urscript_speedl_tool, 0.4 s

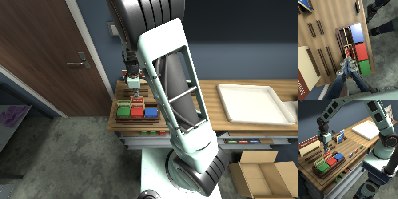R -80 591 445, 1 100 0, 0 0 -100, 0. Base. Head 0 55. Camera 1581, 0 82 57, 100 0 0

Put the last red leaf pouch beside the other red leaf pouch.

speedl(in_tool([0.003, 0.000, 0.021, 0.00, 0.00, 0.00]), a=5)
rq_move(255)
set_base([0.000, 0.000, 0.000])
set_head([0.00, 0.00])
